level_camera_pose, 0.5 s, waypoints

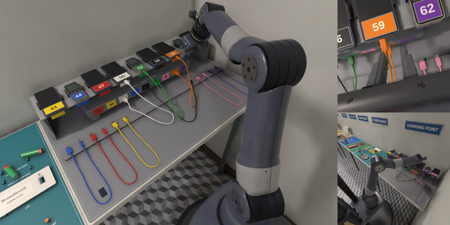R 62 448 764, -33 85 41, 78 0 63, 24. Base. Camera 597, -2 73 68, 100 2 0
R515612441467585541578500563024 B500500500

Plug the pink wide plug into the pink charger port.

R535636440468585541578500563024
